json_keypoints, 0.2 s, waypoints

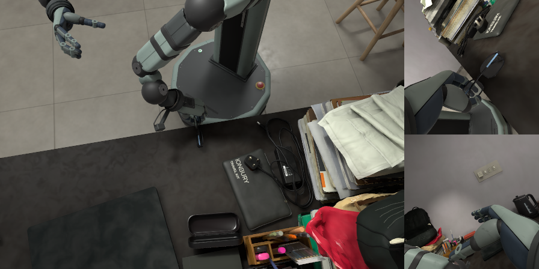R 528 -77 321, -19 98 -5, 93 20 30, 81, tips 13 -10 103, 18 89 104, 3 90 105, -11 90 102. L 451 163 7, -2 3 -100, 62 -78 -3, 7, tips 13 -31 102, 18 -50 104, 3 -51 104, -10 -52 102. Camera 782 417 937, -30 -21 -93, -57 82 0
{"right": {"points": [550.7, -194.6, 326.3, 480.6, -87.0, 305.5, 574.5, -67.0, 335.6], "thumb": [12.5, -10.3, 103.3], "index": [17.8, 89.0, 104.3], "middle": [3.3, 89.6, 105.3], "ring": [-10.6, 89.9, 102.2]}, "left": {"points": [453.3, 159.4, 126.6, 459.4, 152.5, 6.2, 442.7, 173.4, 7.1], "thumb": [13.4, -30.8, 102.2], "index": [17.7, -49.9, 104.2], "middle": [3.2, -50.5, 104.3], "ring": [-10.1, -52.4, 101.7]}}

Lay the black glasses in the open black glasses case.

{"right": {"points": [550.5, -194.7, 326.5, 480.5, -87.0, 305.5, 574.3, -67.1, 335.8]}, "left": {"points": [454.0, 159.2, 127.0, 461.6, 150.5, 6.6, 442.0, 175.1, 7.7], "thumb": [13.4, -28.8, 103.2], "index": [17.7, -50.9, 104.2], "middle": [3.3, -50.5, 105.4], "ring": [-10.2, -51.6, 102.4]}}
